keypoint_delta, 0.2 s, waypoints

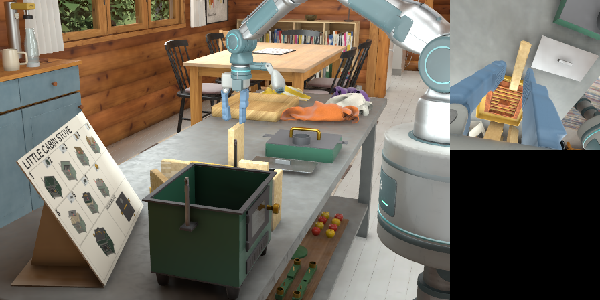R 49 430 1772, -1 100 0, 94 0 -34, 36. Base. Camera 590, 0 29 96, 100 0 0

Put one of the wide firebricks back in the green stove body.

R500529500 B500500500
